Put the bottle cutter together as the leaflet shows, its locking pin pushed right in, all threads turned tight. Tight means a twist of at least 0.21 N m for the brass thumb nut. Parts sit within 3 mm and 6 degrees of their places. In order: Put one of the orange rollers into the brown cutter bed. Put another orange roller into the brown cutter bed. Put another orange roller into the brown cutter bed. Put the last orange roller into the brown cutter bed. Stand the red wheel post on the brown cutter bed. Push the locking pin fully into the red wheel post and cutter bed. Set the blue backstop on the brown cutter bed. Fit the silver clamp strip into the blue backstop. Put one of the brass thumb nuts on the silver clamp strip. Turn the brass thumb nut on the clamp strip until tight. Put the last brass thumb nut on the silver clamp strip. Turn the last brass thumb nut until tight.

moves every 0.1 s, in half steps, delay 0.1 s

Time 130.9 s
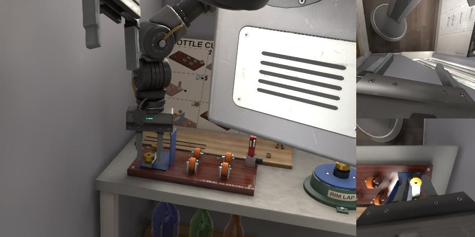C520 R488614483500600500400500497036e531503497 L477535410512584448461456419110e463443389

hold
hold
R500500500500550500487
R500500500500598500500
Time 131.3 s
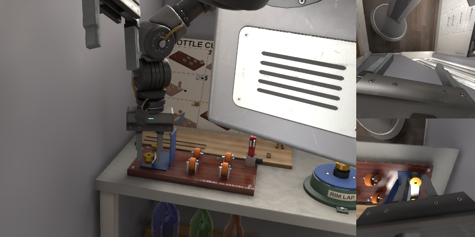C520 R488614483500600500400500497036e531503497 L477535410512584448461456419110e463443389

R500500500500624500500
R500500500500624500500
R500500500500626500500
R502500499500626500495
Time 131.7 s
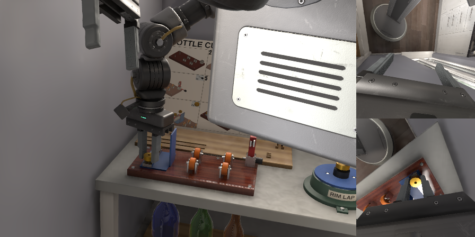C520 R488614483500600500431500572027e535510499 L477535410512584448461456419110e462443389

R502500499500626500500
R502500499500626500500
R502500499500626500500
R501500498500626500500
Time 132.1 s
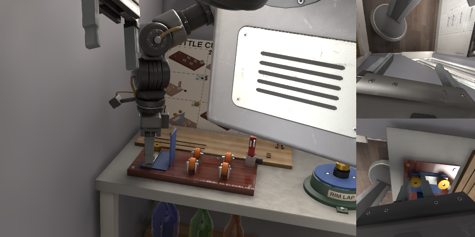C520 R488614483500600500512500599027e539516499 L477535410512584448461456419110e462443389

R501500498500626500500
R501500498500626500500
R501500498500626500500e505518496
R501500498500626500500e499504498
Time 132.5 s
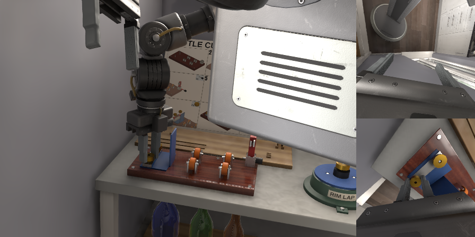C520 R488614483500600500584500554027e541521499 L477535410512584448461456419110e462443389

R501500498500626500500e498498499
R501500498500626500500e498500499
R500500500500626500500e498502499
R502500499500626500500e500502500
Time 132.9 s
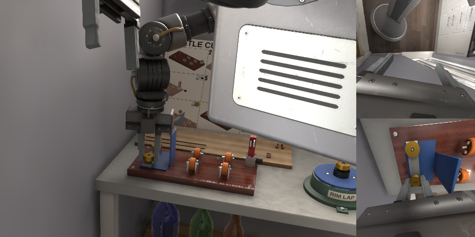C520 R488614483500600500595500470026e541521499 L477535410512584448461456419110e462443389

R502500499500626500500e496498499
R502500499499626498500
R502500499499626498500e498498499
R502500499500626500500e500498500
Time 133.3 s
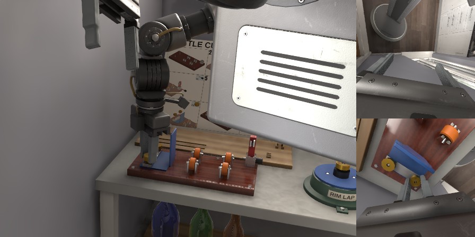C520 R487614483500600500547500412026e541521498 L477535410512584448461456419110e462443389

R504500499500626500500e501496502
R503500497500626500500
R503500497500626500500
R503500497500618500500e507522496
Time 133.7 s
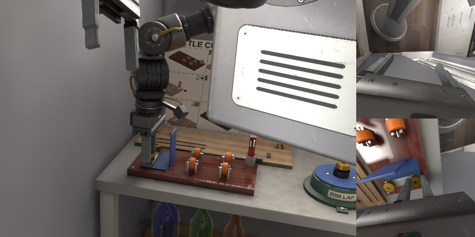C520 R487614483500600500453500412026e541523498 L477535410512584448461456419110e462443389

R503500497500576500500
R501500496498534501500
hold
hold
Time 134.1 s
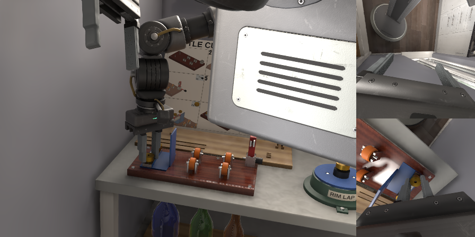C520 R488614483500600500418500442026e542525498 L477535410512584448461456419110e463443389

R500500500500500500500
hold
hold
hold
R501500498500448500511
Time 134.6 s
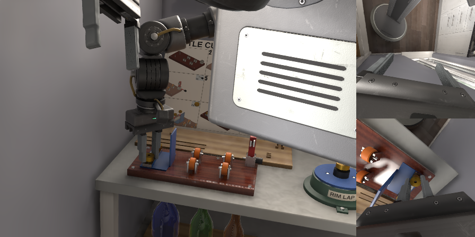C520 R488614483500600500418500443026e542525498 L477535410512584448461456419110e463443389

R501500496500400500500e485466506
R503500495500376500500
R500498500500374500500e483460505
R502500499499374498500
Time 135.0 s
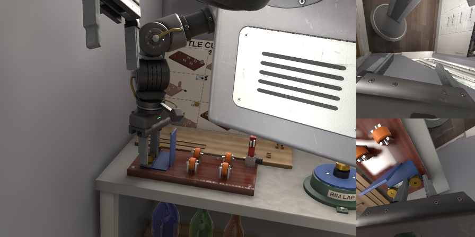C520 R488614483500600500460500408037e540520499 L477535410512584448461456419110e463443389

R498498501500374500500
R500500500500374500500
R500500500500372500500
R500498500500374500500
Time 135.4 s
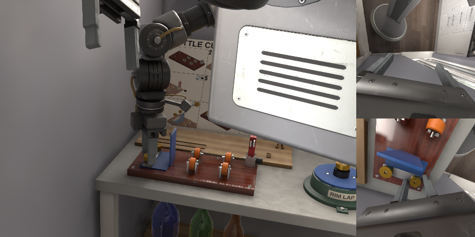C520 R488614483500600500554500416037e537513499 L477535410512584448461456419110e462443389

R500498500500374500500
R500498500500374500500
R500500500500374500500
R499500498500374500500e479468493
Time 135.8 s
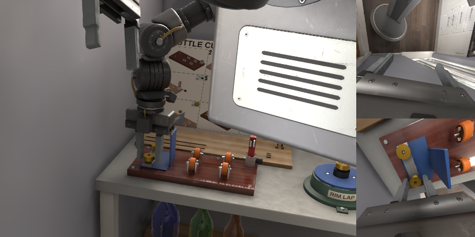C520 R488614483500600500599500489037e534508499 L477535410512584448461456419110e462443389

R499500498500374500500
R500498500500374500500e496488499
R500498500500374500500e505504503
R502500499500374500500
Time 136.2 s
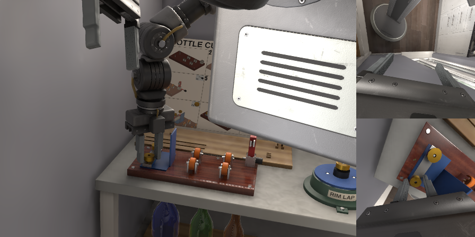C520 R488614483500600500572500569037e533505498 L477535410512584448461456419110e462443389

R500500500500374500500e498498499
R500500500500374500500e500502500
R500500500500374500500e502502501
R500500500500374500500e500500500
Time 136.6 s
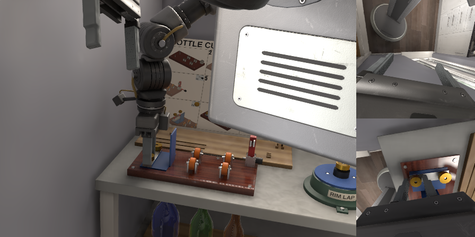C520 R488614483500600500493500600037e532505498 L477535410512584448461456419110e462443389

R500500500500374500500e500502500
R500500500500374500500e500500500
R500500500500374500500e500500500
R499498498500374500500
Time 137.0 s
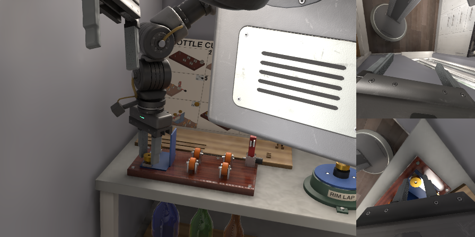C520 R488614483500600500419500558037e532505498 L477535410512584448461456419110e462443389

R501500498500382500500
R500498500500422500500
R500500500500468500500
hold
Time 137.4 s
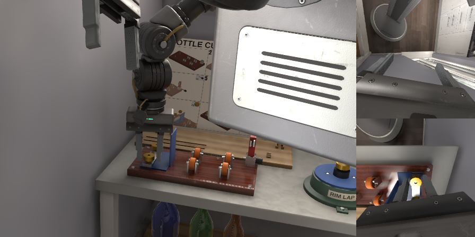C520 R488614483500600500400500495037e530502497 L477535410512584448461456419110e462443389

R500500500
hold
R500498500500526500487
R499500498500572500500
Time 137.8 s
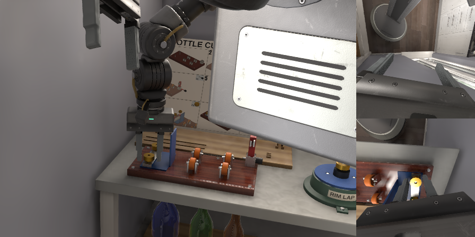C520 R488614483500600500400500496037e530502497 L477535410512584448461456419110e462443389

R500500500500610500500
R500500500500624500500
R501500502500626500500
R502500499500626500500
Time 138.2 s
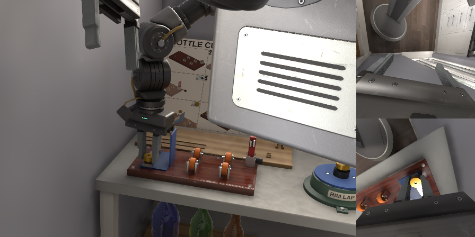C520 R487614483500600500423500564027e534508499 L477535410512584448461456419110e462443389

R502500499500626500496
R502500499500626500500
R502500499500624500500
R502500499500626500500
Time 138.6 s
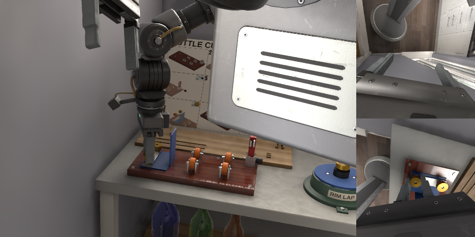C520 R487614483500600500490500599026e537513499 L477535410512584448461456419110e462443389

R501500498500626500500
R499502498500626500500
R499502498500624500500
R501502498500624500500e507522496
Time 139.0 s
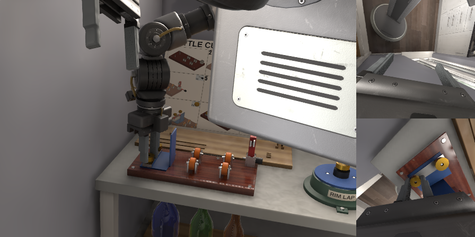C520 R488614483500600500577500563026e540520499 L477535410512584448461456419110e462443389

R501502498500624500500e502506499
R501502498500626500500
R501502498500626500500e500500500
R501502498500626500500e500498500
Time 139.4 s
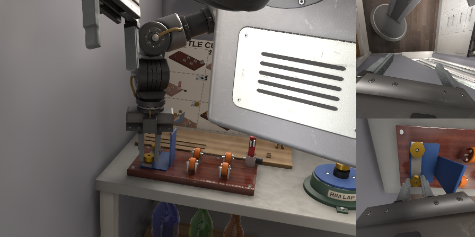C520 R488614483500600500598500481026e541522498 L477535410512584448461456419110e463443389

R501502498500624500500e498496501
R499500498500626500500e500498500
R499500498500626500500e502502499
R499500498500626500500e500498500
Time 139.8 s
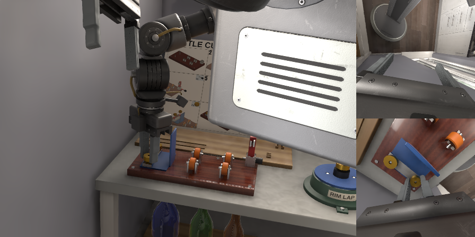C520 R488614483500600500549500413026e541521498 L477535410512584448461456419110e463443389

R501502498500626500500
R501502498500626500500e500500500
R499502498500626500500
R499500498500624500500
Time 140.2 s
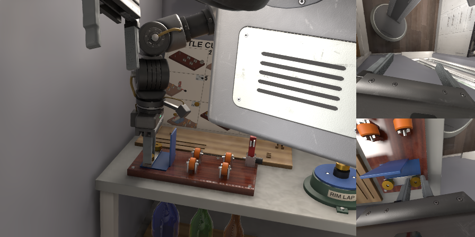C520 R488614483500600500464500407026e541522498 L477535410512584448461456419110e463443389

R499500498500598500500e508516498
R499500498500552500500
R501500498500516500500
hold
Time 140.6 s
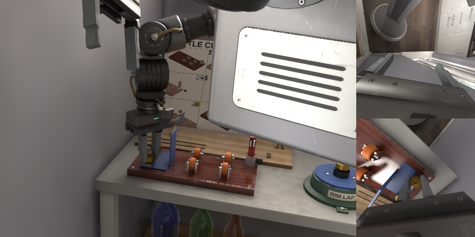C520 R488614483500600500420500440026e542524498 L477535410512584448461456419110e463443389

hold
R500500500500500500500
hold
hold
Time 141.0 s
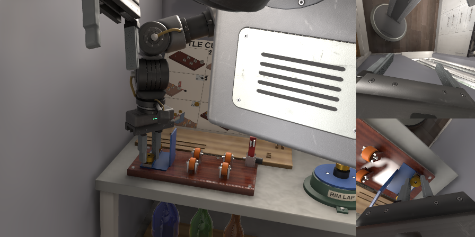C520 R488614483500600500420500441026e542524498 L477535410512584448461456419110e463443389

hold
R499500498500450500510
R499500498498402501500
R499500498498376501500
R500500500500374500500e487472504
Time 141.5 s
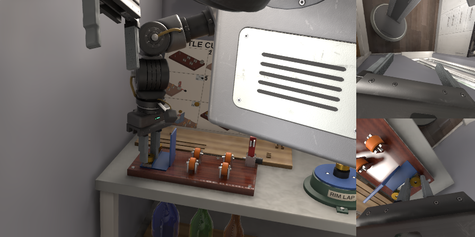C520 R488614483500600499451500413036e541522498 L477535410512584448461456419110e463443389

R500500500500374500500
R500500500500374500500
R500498500500374500500
R500498500500374500500e484468501
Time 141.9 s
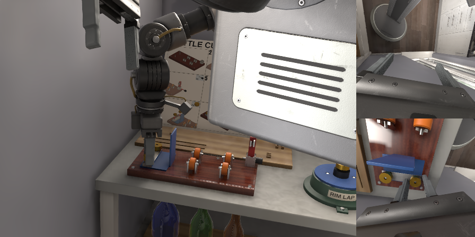C520 R488615483500600500536500407036e538516499 L477535410512584448461456419110e463443389

R500500500500374500500
R500500500500372500500
R500498500500374500500
R500498500500374500500e480466495
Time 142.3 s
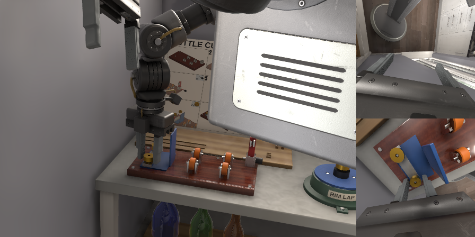C520 R488614483500600500595500469036e535510499 L477535410512584448461456419110e463443389

R499500498500376500500
R501500498500374500500
R502500499500376500500e493486498
R500498500498374501500e502498501
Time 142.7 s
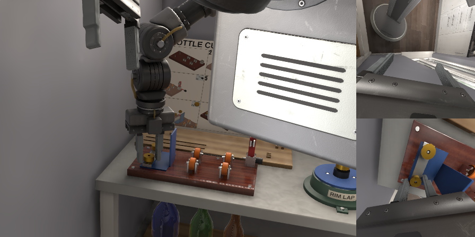C520 R488614483500600501585500553036e532505498 L477535410512584448461456419110e463443389

R500500500498374501500e502504501
R500500500500374500500e500500500
R500500500500374500500e500502500
R500500500500376500500e502502501
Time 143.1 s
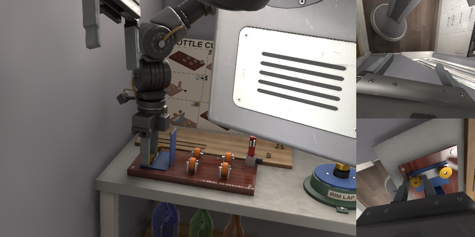C520 R488614483500600500524500597036e532505498 L477535410512584448461456419110e463443389

R500500500500374500500e500500500
R500500500500374500500e500500500
R500498500500374500500e502502501
R502500499500376500500
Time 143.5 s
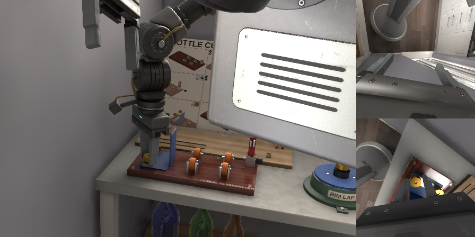C520 R488614483500600500432500574036e532505498 L477535410512584448461456419110e463443389

R499500498498374501500
R499500498500382500500
R500498500500422500500
hold
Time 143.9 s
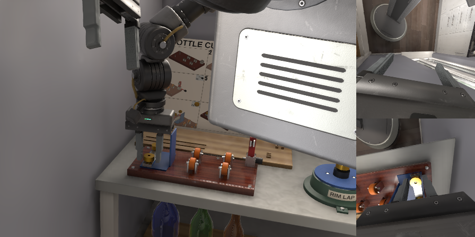C520 R488614483500600500400500500036e530501497 L477535410512584448461456419110e463443389

R500498500500494500500
R500500500
hold
R500500500500526500487
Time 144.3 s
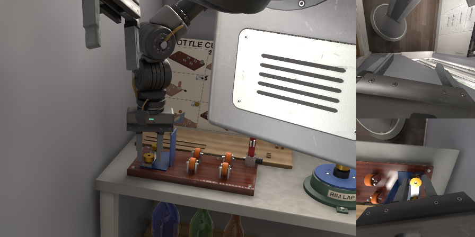C520 R488614483500600500400500493036e529501497 L477535410512584448461456419110e463443389

R500500500500572500500
R500500500500608500500
R500500500500620500500
R500500500500620500500
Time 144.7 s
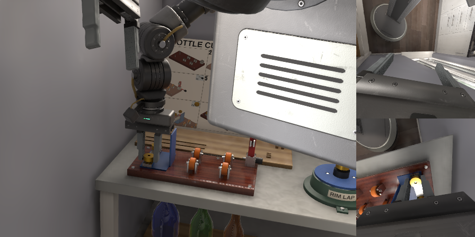C520 R488614483500600500410500544027e533506498 L477535410512584448461456419110e463443389

R500500500500622500500
R502500499500624500500
R502500499500624500500
R502500499500606500500
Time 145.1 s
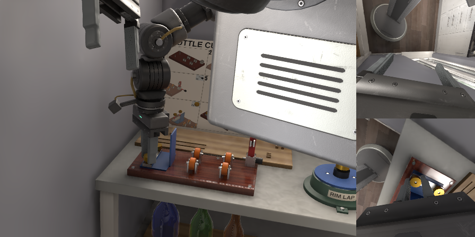C520 R488614483500600500474500597027e536512499 L477535410512584448461456419110e463443389

R502500499500574500500
R501500498500550500500
R501500498500542500500
R501500498500540500500
